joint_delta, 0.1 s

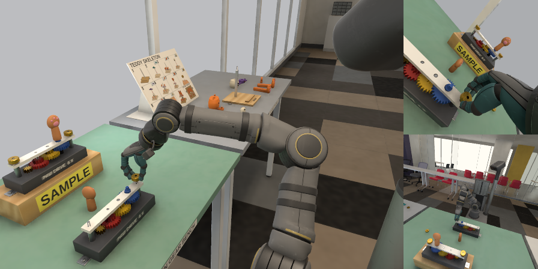R joints 98 45 113 103 -54 61 21, 472 -94 101, 0 0 -100, 100 -1 0, 18, tips 13 24 104, 21 54 105, 5 54 105. Torso joints 315. Base. Camera 39 429 548, 37 -82 -44, -91 -41 0

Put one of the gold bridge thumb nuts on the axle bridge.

R500501497504498496501485t502521493i498490497m499491497
